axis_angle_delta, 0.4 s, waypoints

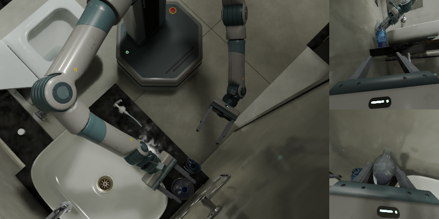R 700 -550 995, 83 12 -54, 14 -99 0, 77. L 625 -312 829, 20 -96 21, -98 -21 0, 90. Camera 589 -563 2257, -12 13 -98, 70 71 1

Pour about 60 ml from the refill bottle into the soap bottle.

right position: -0.3 0.0 3.2; rotation: 0.98 0.05 -0.17 1.4; gripper: 6.7
left position: 0.0 0.0 0.0
